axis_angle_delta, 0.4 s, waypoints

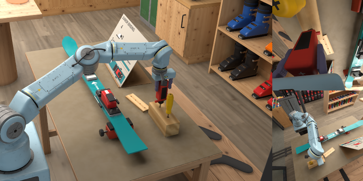R 743 103 182, 0 0 -100, -100 2 0, 57. Base. Camera 41 -1103 1069, 37 75 -55, 91 -41 5

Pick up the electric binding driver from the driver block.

position: 0.0 0.0 0.0; rotation: 0.00 0.00 -1.00 0.5; gripper: 1.7
base: 0.0 0.0 0.0
